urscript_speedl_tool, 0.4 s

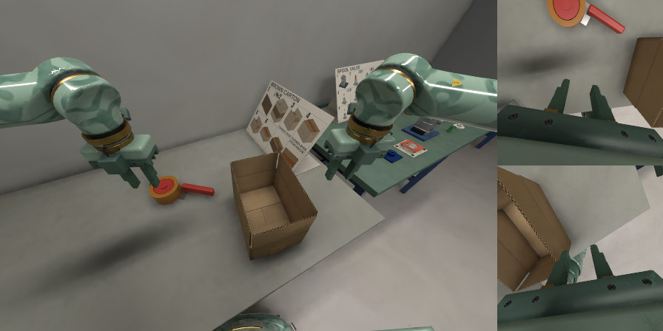R 225 312 272, 0 100 0, 100 0 5, 36. L -248 312 247, 0 100 0, 100 0 5, 37. Base. Head -3 46. Camera 570, 0 72 70, 100 0 0

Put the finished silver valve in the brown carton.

speedl(in_tool([0.000, 0.000, 0.000, 0.00, 0.00, 0.00]), a=5) # right
rq_move(171) # right
speedl(in_tool([0.000, 0.000, 0.000, 0.00, 0.00, 0.00]), a=5) # left
rq_move(170) # left
set_base([-0.005, 0.009, 0.421])
set_head([0.00, 0.00])
